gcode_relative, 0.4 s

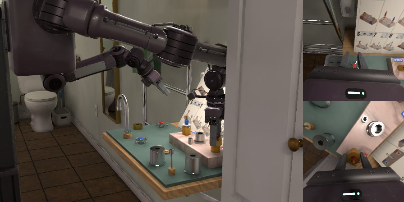R 567 -192 93, 0 0 -100, 74 67 0, 42. L 602 259 169, 66 -3 -75, -5 -100 -1, 25. Base. Camera -127 -1214 522, 40 89 -23, 91 -41 -1

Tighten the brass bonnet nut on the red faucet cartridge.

T1 G91 G1 X-0.4 Y0.3 Z-0.8 A0.0 B0.0 C-1.0 S53.1
